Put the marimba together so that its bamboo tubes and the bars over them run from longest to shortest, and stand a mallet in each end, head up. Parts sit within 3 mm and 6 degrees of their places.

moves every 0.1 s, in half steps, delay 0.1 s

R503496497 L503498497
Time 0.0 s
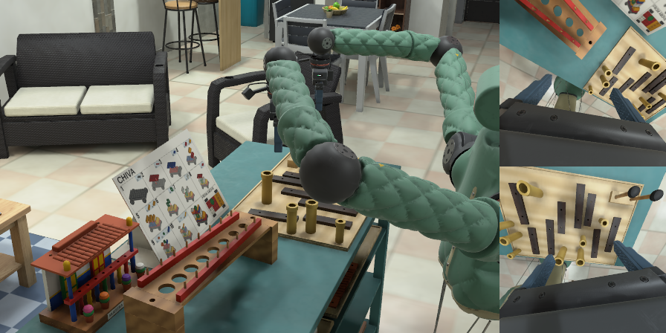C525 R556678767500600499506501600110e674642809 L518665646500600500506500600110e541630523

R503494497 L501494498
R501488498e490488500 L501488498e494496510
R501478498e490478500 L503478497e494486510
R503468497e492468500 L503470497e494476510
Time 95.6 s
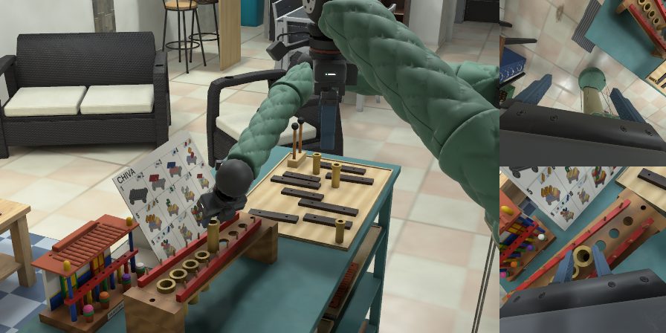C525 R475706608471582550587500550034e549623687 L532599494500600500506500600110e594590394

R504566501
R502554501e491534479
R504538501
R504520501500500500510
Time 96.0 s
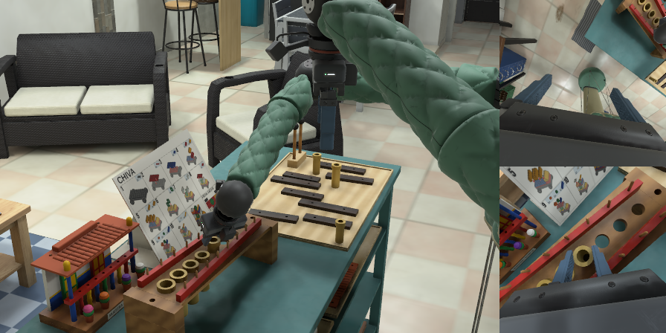C525 R475720608471582550587500550034e548631685 L532600494500600500506500600110e593590394

R502508501500500500508
R502500501
hold
hold
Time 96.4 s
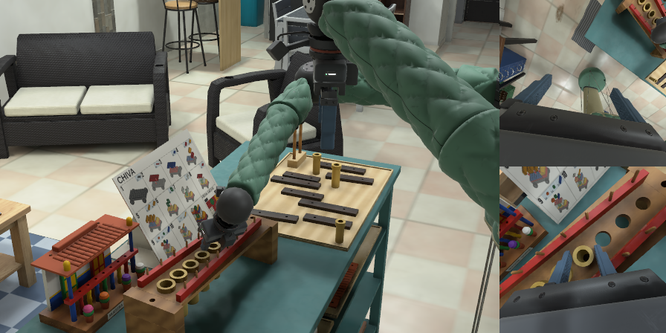C525 R475723608471582550587500550042e548632685 L532599494500600500506500600110e594590394

hold
hold
hold
R507484494
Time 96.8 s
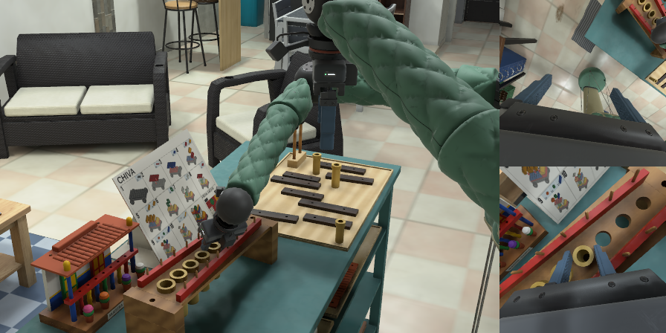C525 R475723608471582550587500550042e548632685 L532600494500600500506500600110e594590394

R511468487
R516442480498500500500e493478487
R518420479496502499505e493468489
R522416499493506497500e505470511
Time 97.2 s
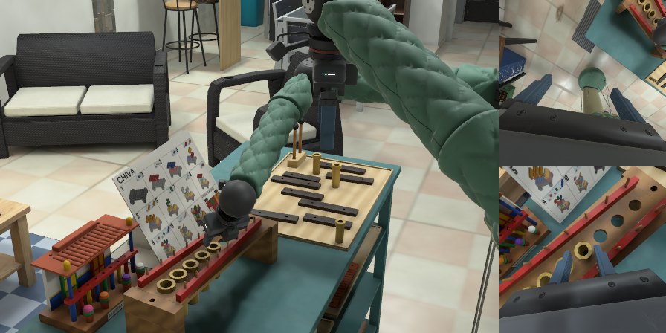C525 R477714604471582549587500550042e547629684 L532600494500600500506500600110e594590394

R527438529493508496500e515480529
R536466559493508496500e529494555
R550494583493508496500e541510573
R556506592490508494500e549510579 Le491502506
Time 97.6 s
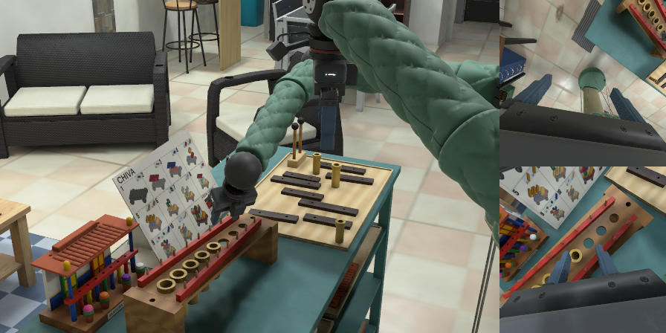C525 R484703612476585546589500545047e552623693 L532600494500600500506500600110e593590394

R557508594490510494500e556510582
R558508593491510496500e561514578
R558508591491508496500e563512578
R558510593493508496500e567510575
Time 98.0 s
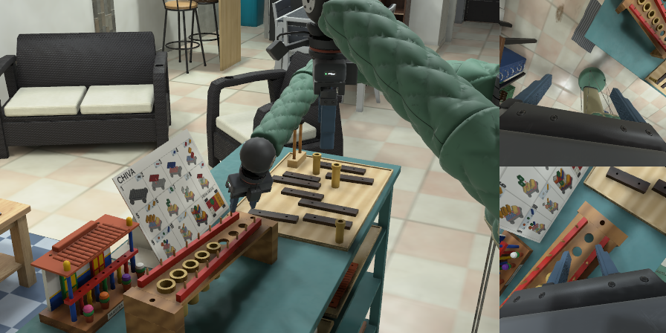C525 R495705632482589542592500539047e565624713 L532599494500600500506500600110e594590394

R558508593491508496500e572508574
R558508593491508496500e575508569
R557508596491508496500e578510564
R556510592491508498500e582512561
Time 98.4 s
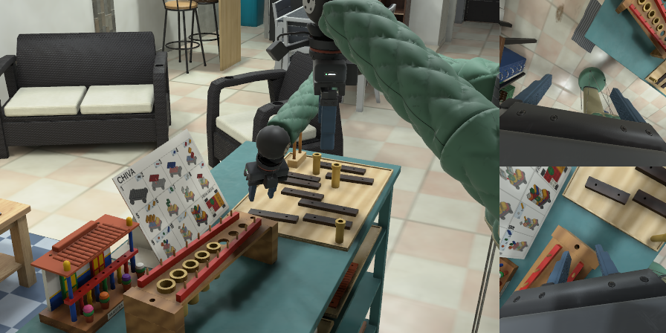C525 R508708652487592537594500534047e583625731 L532599494500600500506500600110e594590394

R558510591491510498500e585508558
R558508593491510496500e591506557
R556506592491508496500e589506549
R556508590491508498500e590506545
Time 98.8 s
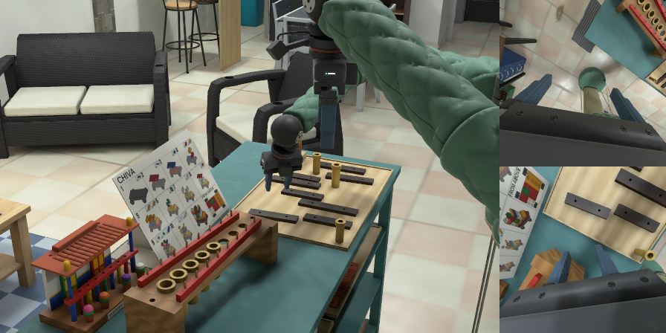C525 R520710672491595531596500528047e605626745 L532599494500600500506500600110e594590394

R556508592491508498500e593506540
R558510591491508498500e594508536
R558508591491508498500e591506528
R558508591491508498500e590504524
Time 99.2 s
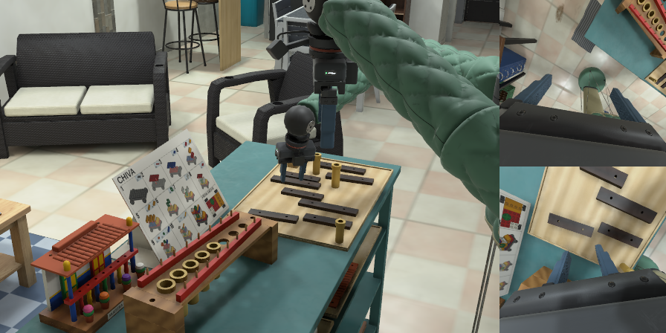C525 R532713692494597524598501522047e628627755 L532599494500600500506500600110e594590394

R556506590491508498500
R556508592491508498500
R556506590491508498500
R558506589491508498500
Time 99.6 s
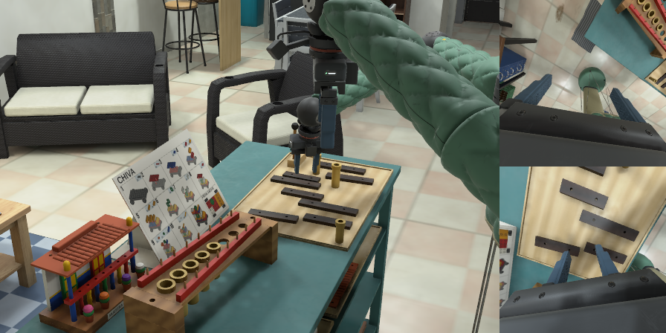C525 R544715712497598518599500516047e650628760 L532599494500600500506500600110e594590394

R557508587491508498500
R555506588491508498500
R556506590491508498500
R555508588492508500500
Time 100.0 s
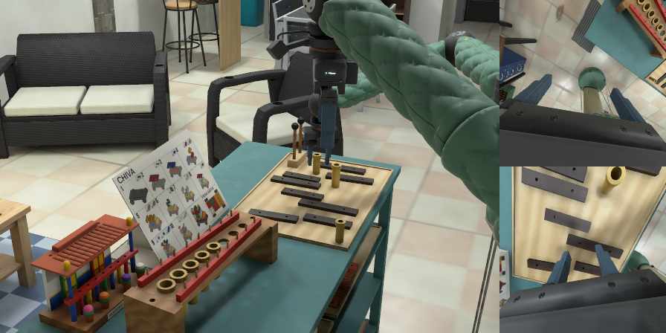C525 R556717732499599511600500510047e671628762 L532599494500600500506500600110e594590394

R555508586492508500500
R555506588492508500500e556502493
R555506586492508500500e550504493
R548508575492508500500e536506494
